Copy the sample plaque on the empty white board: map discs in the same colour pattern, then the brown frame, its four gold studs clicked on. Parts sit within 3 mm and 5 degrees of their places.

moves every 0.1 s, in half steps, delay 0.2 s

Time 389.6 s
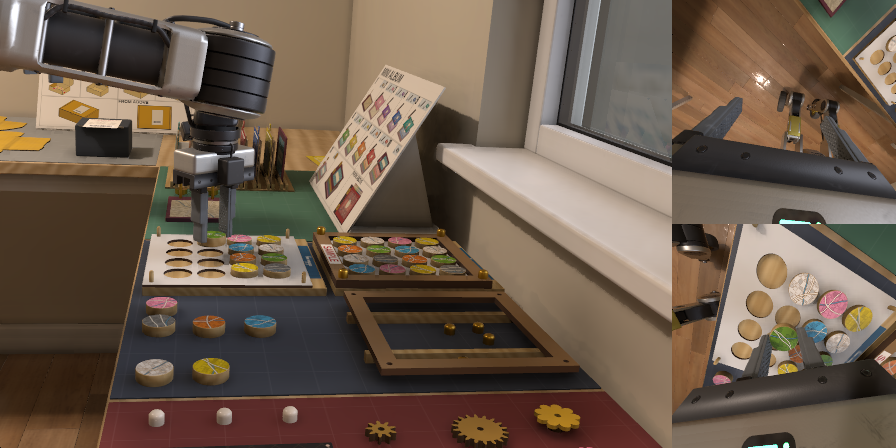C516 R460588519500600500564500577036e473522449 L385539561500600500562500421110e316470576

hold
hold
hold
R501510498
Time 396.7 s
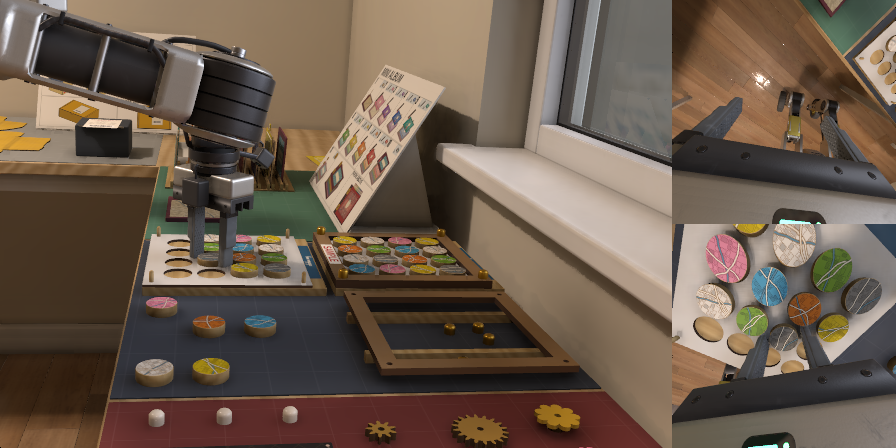C516 R461594511500600499582500442045e473528441 L385539561500600500562500421110e316470576

R498480499
R498466493
R495472474
R492488451500498500500
R484498428
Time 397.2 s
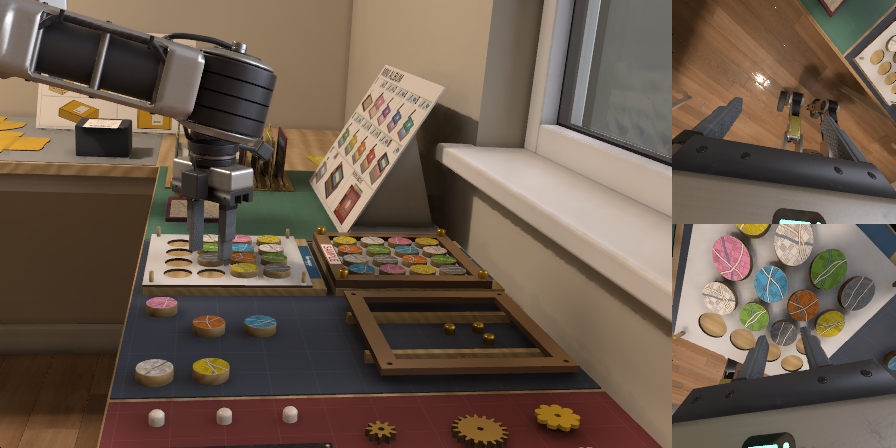C516 R460590510500600499582500442045e474526440 L385539561500600500562500421110e316470576

R481502413500496500500
R478502406
R478500406500498500500
R481500413500498500500
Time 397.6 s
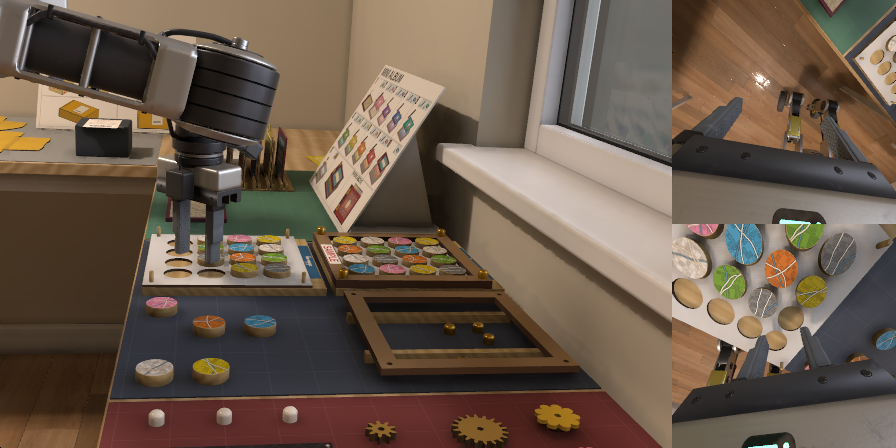C516 R457589497500600500583500444045e475525427 L385539561500600500562500421110e316470576

R482504424499496502500
R488514443
R492522464
R496522482
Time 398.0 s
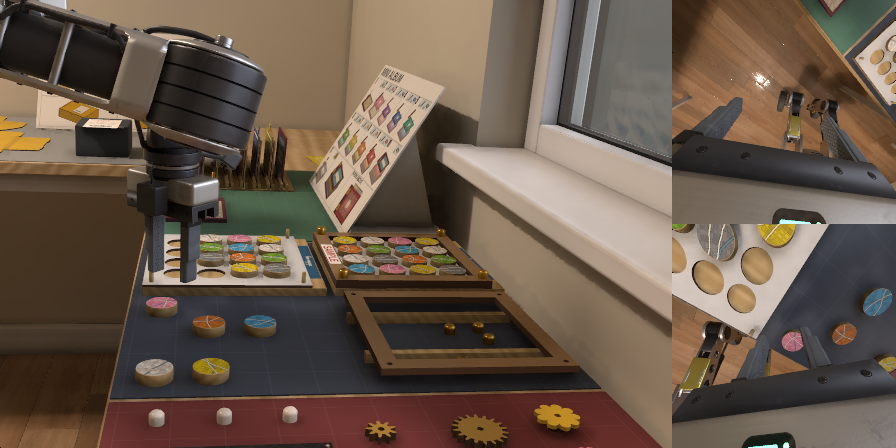C516 R453589478500600500584500445045e473523410 L385539561500600500562500421110e316470576

R498516493
R501510498
R500504500
hold
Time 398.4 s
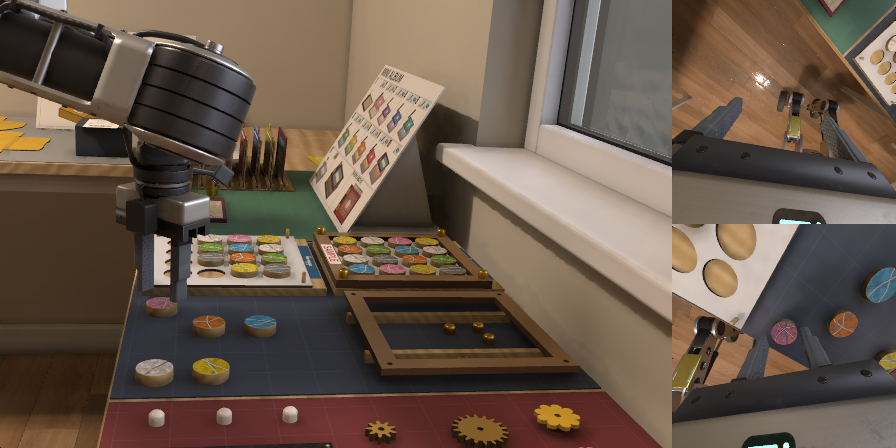C516 R451593473500600500584500446045e472524405 L385539561500600500562500421110e316470576

hold
R500510500
R500520500
R500518500
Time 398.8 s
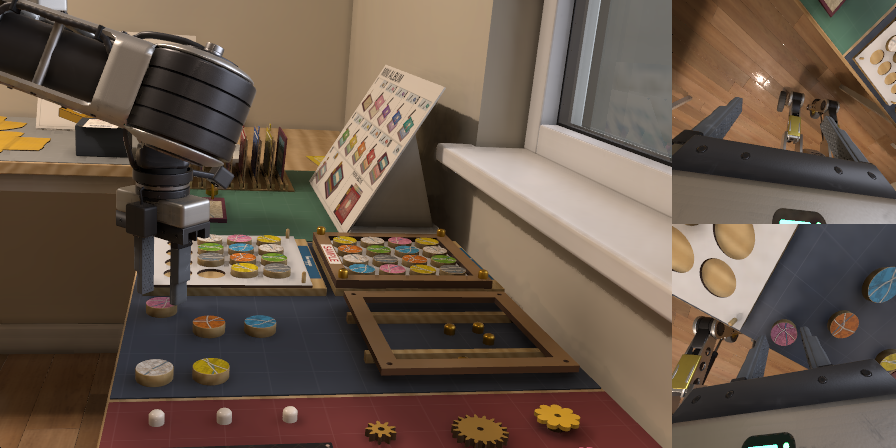C516 R451594473500600500584500446045e472525405 L385539561500600500562500421110e316470576

R502508501500500500460
R500504500500500500460
R500502500500500500460
R500500500500500500490
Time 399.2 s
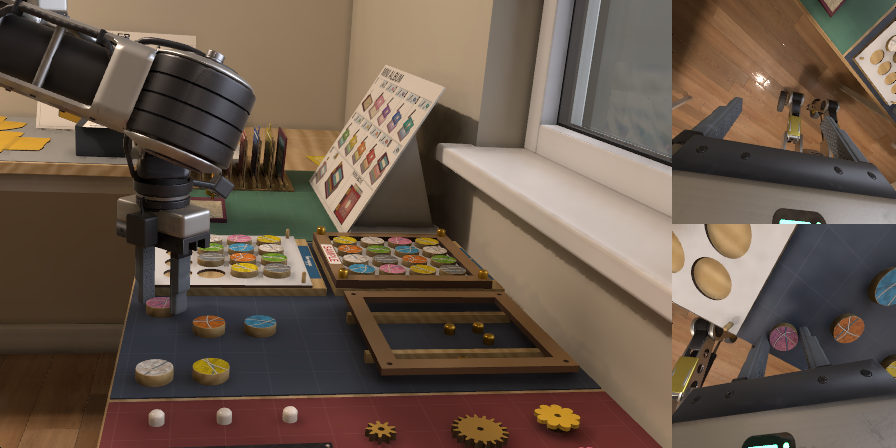C516 R451597473500600500584500446037e471526406 L385539561500600500562500421110e316470576

R500498500500500500490
R500482500500498500490
R502464501500492500500
R504456508500474500500e506476505
R506460515500452500500e509474512
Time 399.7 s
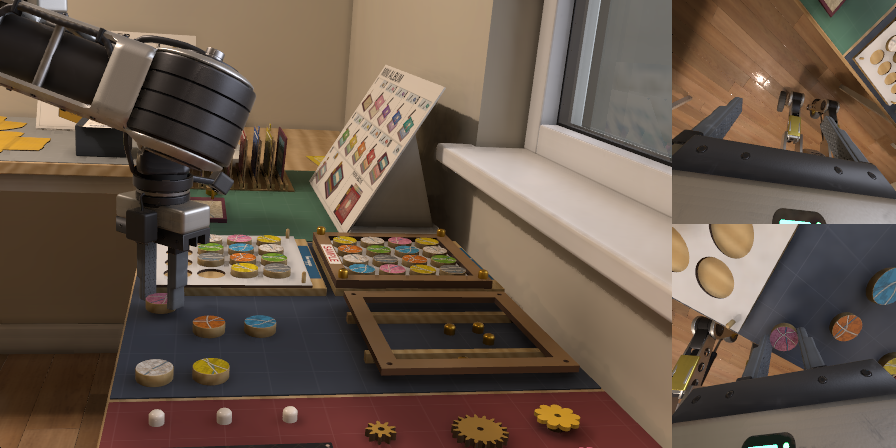C516 R451594473500600500585500447036e471526405 L385539561500600500562500421110e316470576

R509476522500430500500
R510492527500414500500
R510498530500406500500
R513500530500404500500
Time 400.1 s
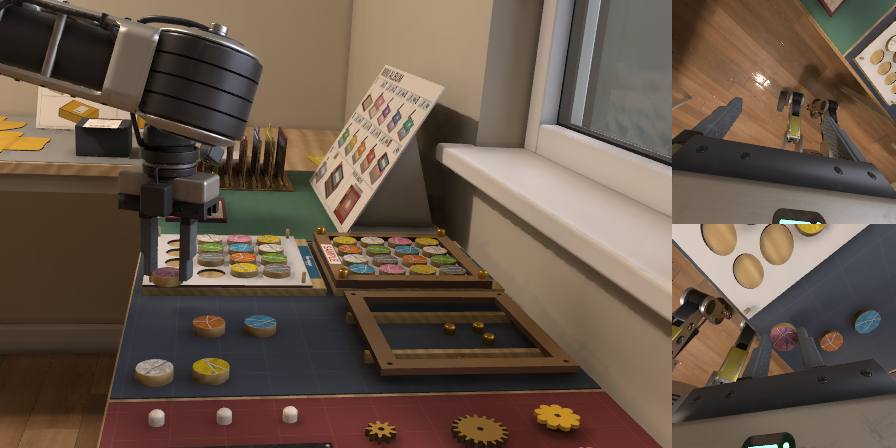C516 R453588477500600500599500484036e473521408 L385539561500600500562500421110e316469576

R513500530502404501500
R511500528502404501500e507486528
R511500528501404498500e506490529
R513500530501404498500e504492531
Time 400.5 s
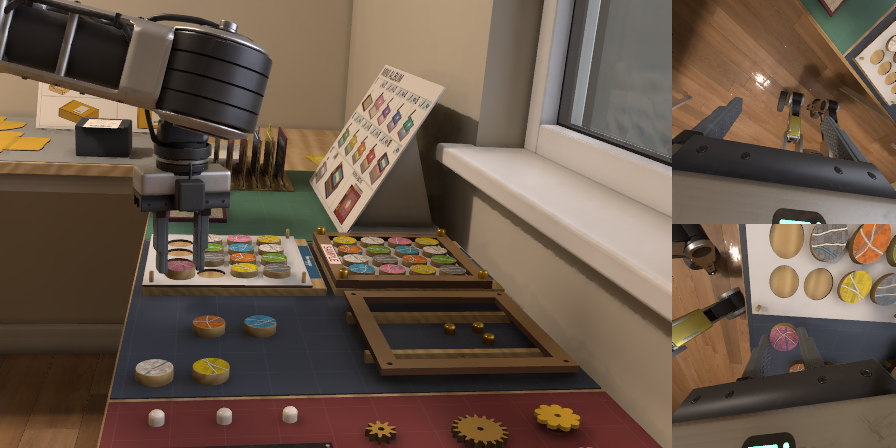C516 R455588483499600500585501552036e475521414 L385539561500600500562500421110e316469576

R511500528500404500500
R511500528500404500500
R511500528500404500500
R513500530500404500500
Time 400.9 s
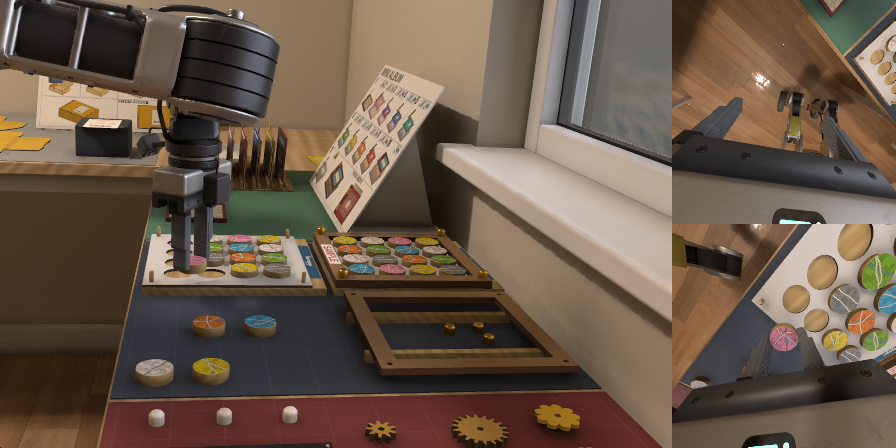C516 R458588489500600500531500595036e476519420 L385539561500600500562500421110e316469576

R513500530500404500500
R511500528500406500500
R511500526500412500500
R508500523500422500500
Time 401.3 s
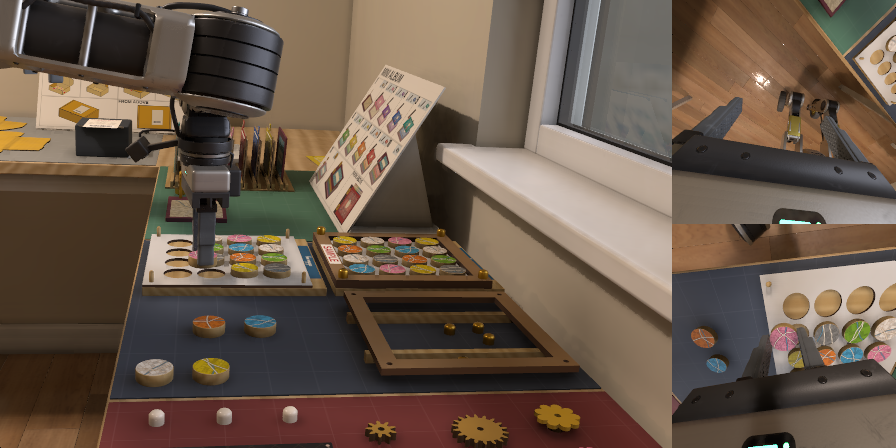C516 R461588495500600500462500592036e476518426 L385539561500600500562500421110e316470576

R507504518500442500500
R504508511500462500500
R502512504502480501500
R500512503
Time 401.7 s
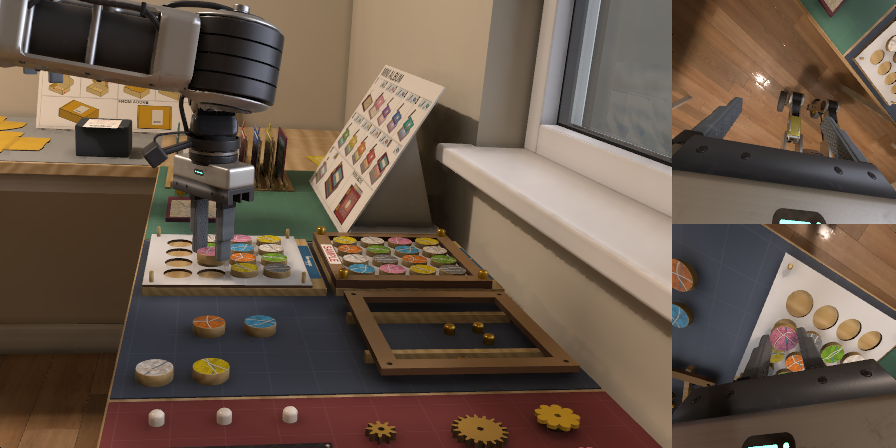C516 R463588500500600500422500563036e476518430 L385539561500600500562500421110e316470576

R500508500
Re501494506
R500500500
hold
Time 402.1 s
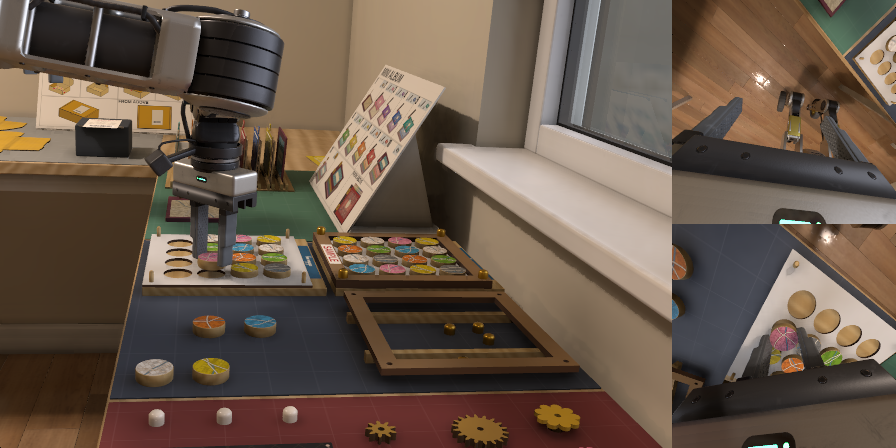C516 R463590500499600500419499558036e476519431 L385539561500600500562500421110e316470576

R500502500
R500510500498498499500
R500516500
R500516500
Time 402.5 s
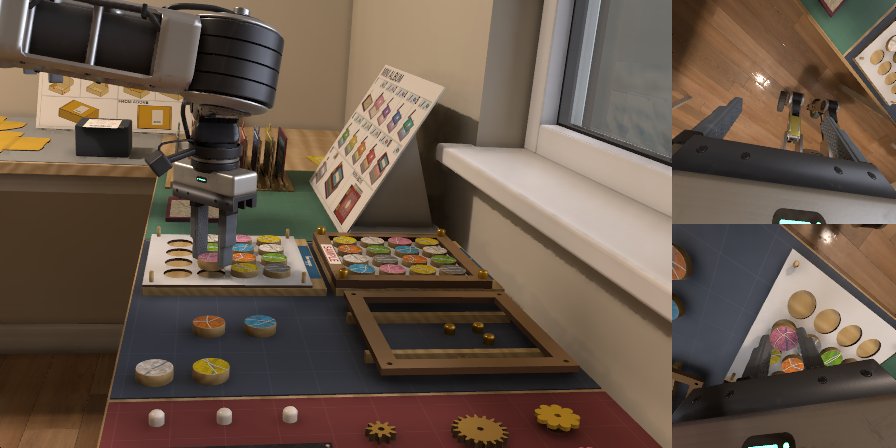C516 R463591500500600500419500558036e476518431 L385539561500600500562500421110e316470576

R500514500
hold
R500504500500500500510
R500502500500500500509
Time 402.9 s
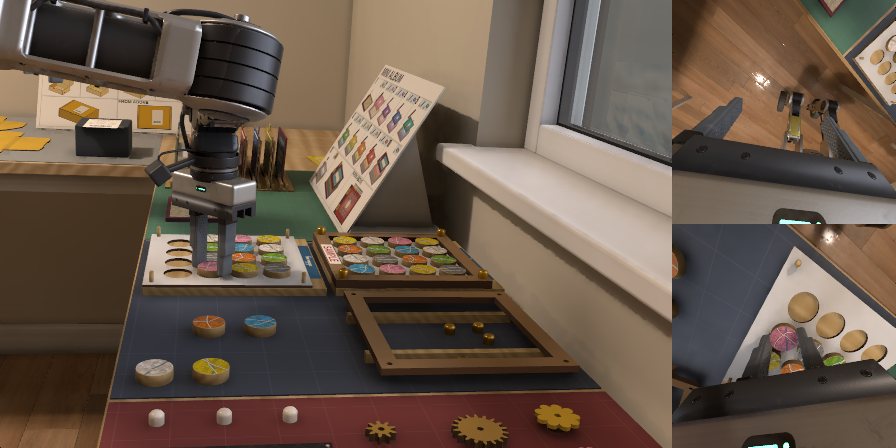C516 R463594500500600500418500557036e476520432 L385539561500600500562500421110e316470576

hold
hold
R500496500
R501480498
R503466492
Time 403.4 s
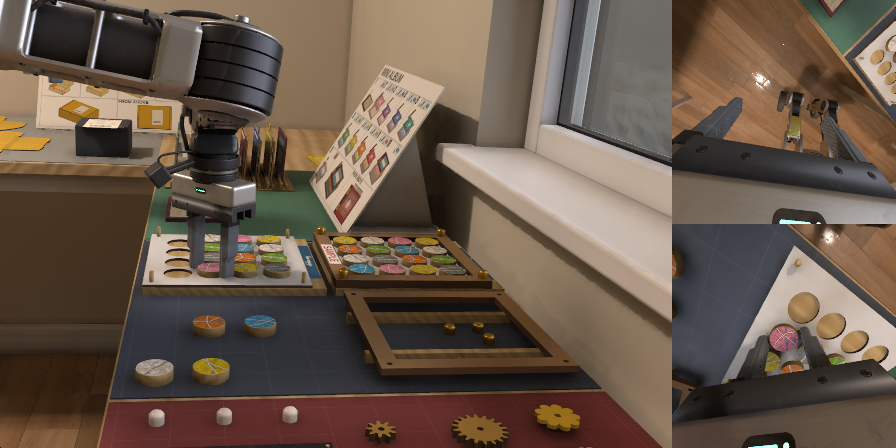C516 R463594500500600500418500557045e476520432 L385539561500600500562500421110e316470576

R506472469500504500500
R509488444500510500500
R514498418500514500500
R516500399500518500500
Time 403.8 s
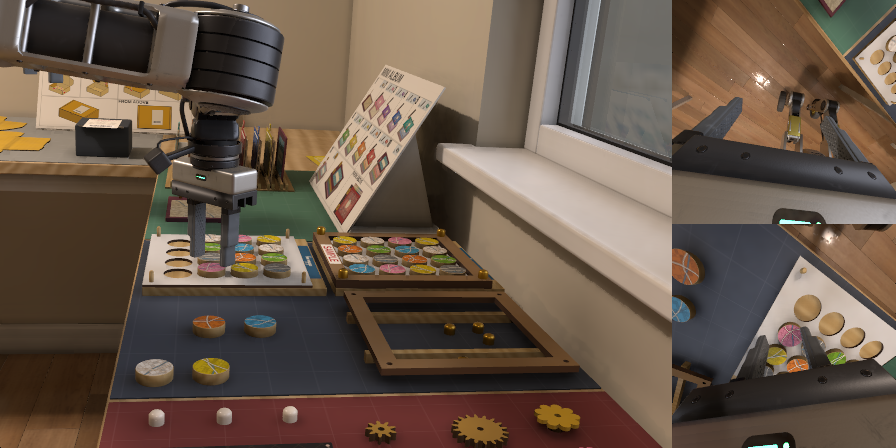C516 R463589496500600500419500559045e476517429 L385539561500600500562500421110e316470576

R518502390500518500500
R519502389500518500500
R520500390499518502500
R519500392499518502500
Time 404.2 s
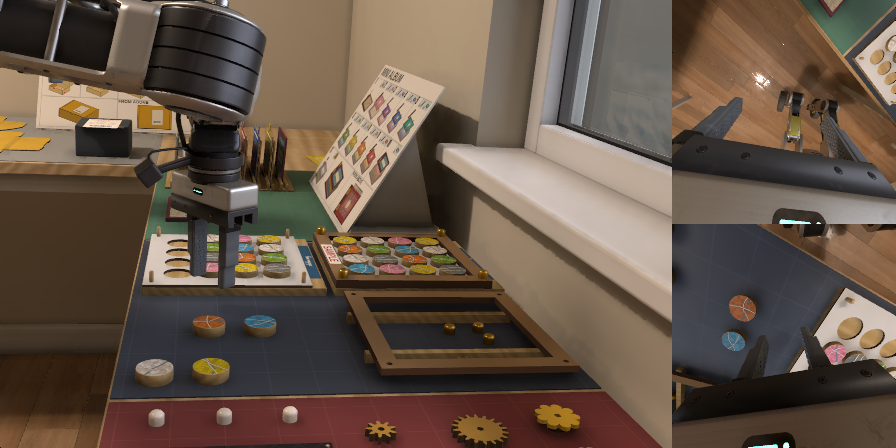C516 R466589477500600500426500568045e474516408 L385539561500600500562500421110e316470576

R518500390500518500500
R518500390500518500500
R518500400498518499500
R516504412497516500500
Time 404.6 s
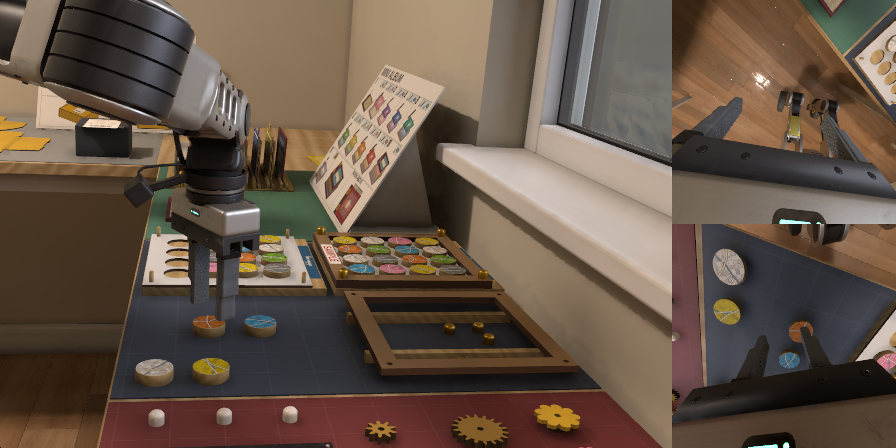C516 R470589451500600501437500578045e463514385 L385539561500600500562500421110e316470576

R512514434499512502500
R507522458500506500500
R503522480
R503516492498502499500
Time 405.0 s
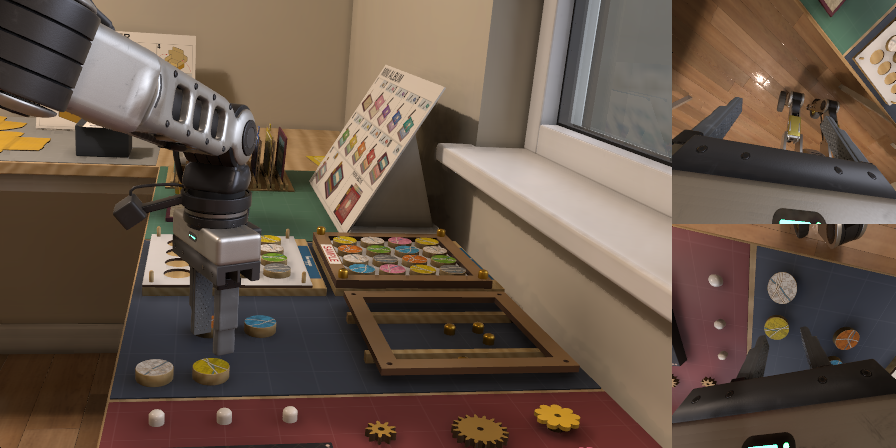C516 R473591434499600500446500584045e450511371 L385539561500600500562500421110e316470576

hold
R500502500
hold
hold
